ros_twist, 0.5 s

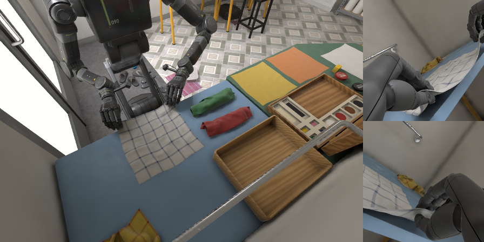R 445 -228 33, 73 -13 -68, 67 -12 74, 1, tips 16 40 122, 21 55 124, 4 57 125, -12 54 122, -27 56 109. L 444 17 33, 47 -57 -67, -43 51 -74, 0, tips 18 -39 126, 23 -51 126, 5 -46 125, -13 -47 122, -27 -49 109. Base. Camera 950 -205 663, -50 28 -82, 52 85 -2

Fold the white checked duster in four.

right_twist: {linear: {x: 0.013, y: 0.000, z: 0.043}, angular: {x: 0.02, y: 0.10, z: 0.07}}
right_gripper: {position: 0.000}
right_thumb: {thumb_x: 0.001, thumb_y: 0.009, thumb_z: -0.003}
right_index: {index_x: 0.000, index_y: -0.003, index_z: -0.001}
right_middle: {middle_x: 0.000, middle_y: -0.002, middle_z: -0.002}
right_ring: {ring_x: 0.000, ring_y: 0.000, ring_z: 0.000}
right_little: {little_x: 0.000, little_y: 0.000, little_z: 0.000}
left_twist: {linear: {x: 0.014, y: 0.004, z: 0.043}, angular: {x: 0.08, y: 0.09, z: 0.09}}
left_gripper: {position: 0.001}
left_thumb: {thumb_x: -0.001, thumb_y: 0.013, thumb_z: 0.006}
left_index: {index_x: 0.000, index_y: -0.007, index_z: 0.002}
left_middle: {middle_x: 0.000, middle_y: -0.004, middle_z: 0.001}
left_ring: {ring_x: 0.000, ring_y: 0.000, ring_z: 0.000}
left_little: {little_x: 0.000, little_y: 0.000, little_z: 0.000}
cmd_vel: {linear: {x: 0.000, y: 0.000}, angular: {z: 0.000}}
